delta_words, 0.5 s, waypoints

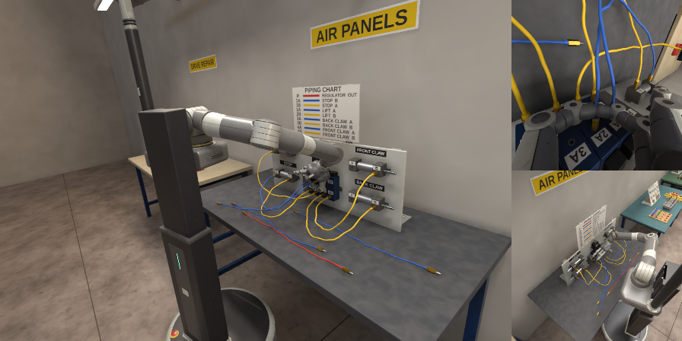R 241 554 1364, -24 76 61, -48 -64 60, 0, tips 0 -12 158, 30 103 174, 0 6 160, -30 98 175. Base. Camera 701, -3 31 95, 100 10 0

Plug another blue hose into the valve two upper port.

R right 1 up 4 near 3 tipaway 0 open 27t500484501i500522484m500519501r500526482 B500500500
